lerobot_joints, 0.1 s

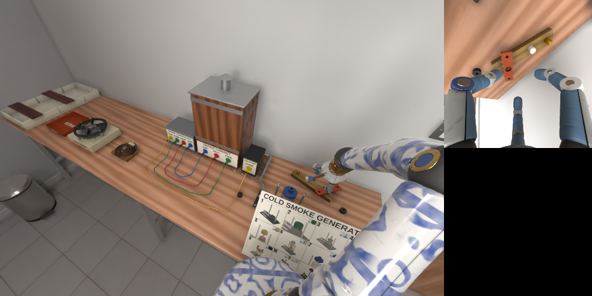R joints 53 36 31 108 -53 20 29, 553 -265 956, 40 -20 -89, 88 -17 44, 64, tips 0 -40 146, 35 20 146, -34 20 146. Torso joints 580. Base. Camera 22 156 1609, 73 4 -69, 6 -100 0
{"j1.pos": 53.1, "j2.pos": 36.3, "j3.pos": 31.2, "j4.pos": 107.7, "j5.pos": -53.2, "j6.pos": 19.9, "j7.pos": 28.5, "grip.pos": 45, "thumb_x.pos": 0.0, "thumb_y.pos": -39.6, "thumb_z.pos": 146.3, "index_x.pos": 34.8, "index_y.pos": 20.2, "index_z.pos": 146.3, "middle_x.pos": -34.2, "middle_y.pos": 19.6, "middle_z.pos": 146.2, "t1.pos": 579.6, "forward.pos": 0.0, "left.pos": 0.0, "turn_left.pos": 0.0}

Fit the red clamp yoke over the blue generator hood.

{"j1.pos": 54.6, "j2.pos": 44.1, "j3.pos": 32.1, "j4.pos": 101.1, "j5.pos": -58.8, "j6.pos": 21.8, "j7.pos": 13.9, "grip.pos": 44, "thumb_x.pos": 0.0, "thumb_y.pos": -39.7, "thumb_z.pos": 146.2, "index_x.pos": 34.9, "index_y.pos": 20.2, "index_z.pos": 146.3, "middle_x.pos": -33.8, "middle_y.pos": 19.5, "middle_z.pos": 146.2, "t1.pos": 579.6, "forward.pos": 0.1, "left.pos": 0.0, "turn_left.pos": 0.0}
